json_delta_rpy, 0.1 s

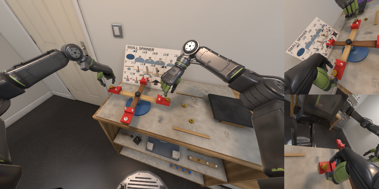R 483 -119 169, 0 0 -100, -64 77 0, 20, tips 15 22 125, 15 71 126, 6 43 74, -10 40 66, -21 39 59. L 550 229 168, 0 0 -100, -61 79 0, 22, tips 14 -21 124, 15 -73 126, 6 -44 74, -10 -41 65, -21 -39 60. Base. Head 3 44. Camera 106 5 511, 72 4 -69, 5 -100 0

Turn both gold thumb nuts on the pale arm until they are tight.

{"right": {"position": {"x": -1.8, "y": 0.9, "z": -1.4}, "rotation": {"roll": 0.0, "pitch": 0.0, "yaw": 3.7}}, "left": {"position": {"x": 1.0, "y": 0.0, "z": -0.4}, "rotation": {"roll": 0.1, "pitch": 0.0, "yaw": 7.9}, "grip": 0.22, "thumb": {"thumb_x": 0.0, "thumb_y": -1.3, "thumb_z": 1.0}}}
